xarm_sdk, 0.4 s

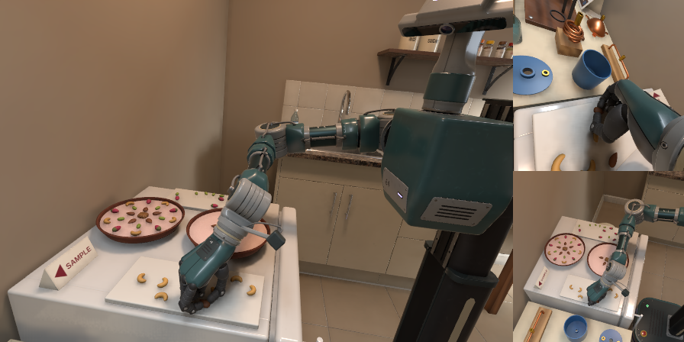R 476 200 9, 0 -1 -100, 67 74 0, 3, tips 18 33 106, 19 58 107, 6 44 74, -10 40 65, -21 39 59. Base. Camera 369 580 432, 8 -94 -33, -99 -11 9
arm.set_servo_cartesian([475.5, 200.2, 9.4, -179.9, 0.4, 138.1])
arm.set_gripper_position(27)
arm.move_thumb(17.9, 32.6, 105.8)
arm.move_index(18.7, 57.6, 107.3)
arm.move_middle(6.3, 43.8, 73.6)
arm.move_ring(-9.6, 40.3, 65.4)
arm.move_little(-21.2, 39.4, 58.8)
base.move(0.0, 0.0, 0.0)

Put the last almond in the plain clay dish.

arm.set_servo_cartesian([478.9, 161.9, 38.5, -179.9, 0.5, 132.4])
arm.set_gripper_position(0)
arm.move_thumb(17.8, 36.0, 105.1)
arm.move_index(18.4, 54.7, 106.5)
arm.move_middle(6.4, 43.9, 68.3)
arm.move_ring(-9.6, 40.2, 61.3)
arm.move_little(-21.3, 39.9, 54.7)
base.move(0.0, -0.1, 0.0)
